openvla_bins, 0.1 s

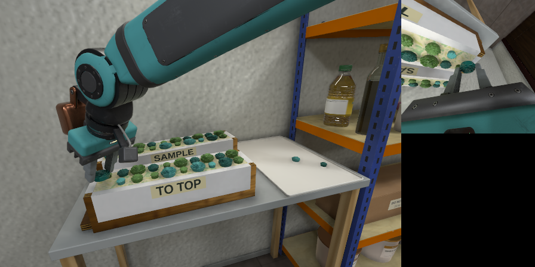R -217 81 422, -38 75 54, -53 30 -79, 33. Camera 334, -5 -94 -33

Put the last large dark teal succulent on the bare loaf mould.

128 130 129 128 128 128 71
